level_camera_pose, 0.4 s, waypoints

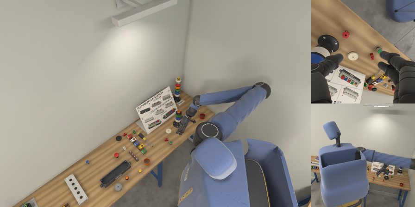R 195 1440 983, -31 95 -1, -25 -9 -96, 91, tips 0 -63 177, 15 51 178, -15 50 178. Base. Camera 2386, -1 75 66, 100 1 0
R549860496469595499475491404091t500500500i500500500m500500500 B500500500

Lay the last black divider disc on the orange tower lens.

R526868487469595499475491404068t500516499i500490493m500492493
